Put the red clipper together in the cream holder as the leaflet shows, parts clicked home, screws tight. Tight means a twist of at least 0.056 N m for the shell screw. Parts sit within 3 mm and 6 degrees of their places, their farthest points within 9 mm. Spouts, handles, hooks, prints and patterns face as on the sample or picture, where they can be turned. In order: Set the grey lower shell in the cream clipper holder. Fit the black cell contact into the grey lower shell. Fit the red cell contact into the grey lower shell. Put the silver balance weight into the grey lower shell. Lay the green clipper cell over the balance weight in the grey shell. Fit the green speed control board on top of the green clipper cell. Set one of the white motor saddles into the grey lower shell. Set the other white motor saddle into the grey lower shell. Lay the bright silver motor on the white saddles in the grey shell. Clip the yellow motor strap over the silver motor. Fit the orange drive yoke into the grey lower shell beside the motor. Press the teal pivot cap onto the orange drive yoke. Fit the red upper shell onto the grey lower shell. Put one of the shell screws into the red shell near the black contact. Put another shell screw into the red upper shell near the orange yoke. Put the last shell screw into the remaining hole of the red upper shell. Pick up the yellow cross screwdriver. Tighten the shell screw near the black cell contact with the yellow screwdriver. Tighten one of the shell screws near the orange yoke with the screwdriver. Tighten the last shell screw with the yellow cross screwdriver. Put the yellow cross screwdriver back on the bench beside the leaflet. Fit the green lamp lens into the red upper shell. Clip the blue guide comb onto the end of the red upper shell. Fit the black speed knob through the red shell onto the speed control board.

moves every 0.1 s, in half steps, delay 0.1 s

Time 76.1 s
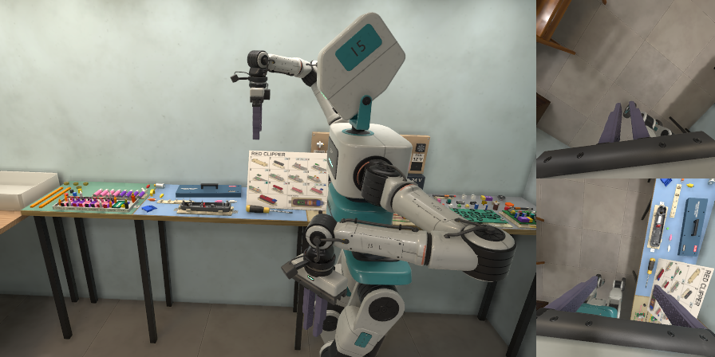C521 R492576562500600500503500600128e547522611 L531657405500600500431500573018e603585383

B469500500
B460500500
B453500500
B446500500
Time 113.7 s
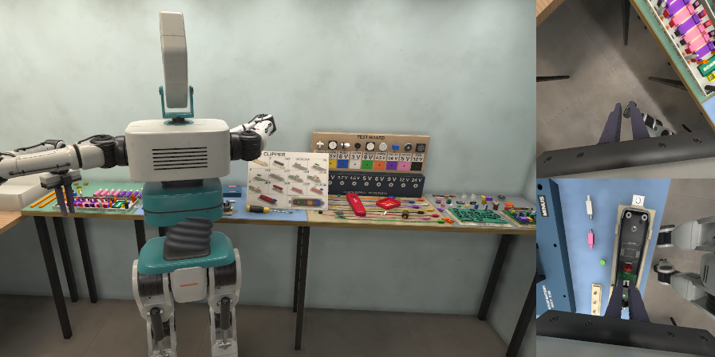C521 R420667605487599501497501400012e499579623 L306657548500600500551500586018e303585473

R500500500
hold
R500498500
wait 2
R500498500500500500510
R500498500500500500506
hold
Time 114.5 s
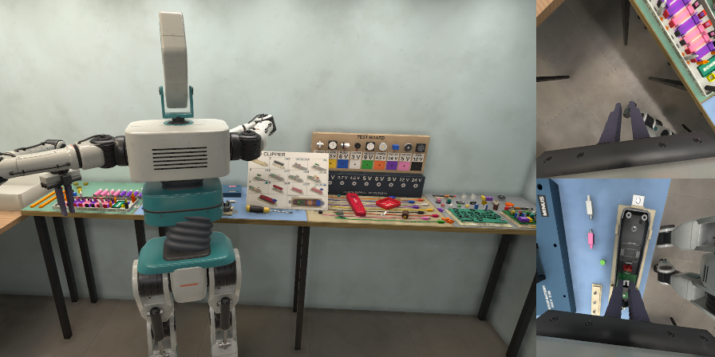C521 R420667605487599501497501400012e499579623 L306657548500600500551500586018e303585473

hold
R500500500
hold
R500492500
R500476500
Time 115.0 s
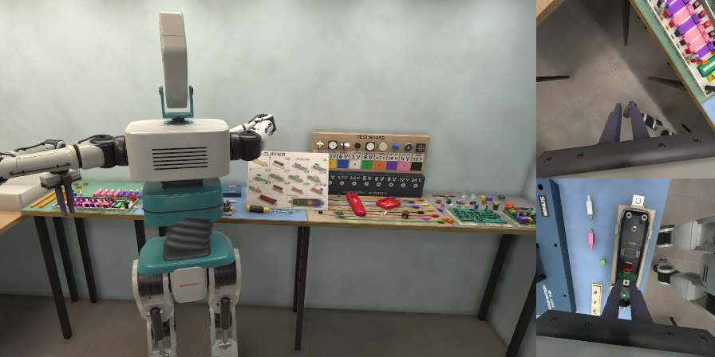C521 R420667605487599501497501400018e499579623 L306657548500600500551500586018e303585473

R518468505500500500503
R548468515
R580478524e592482470
R603490533e612490455
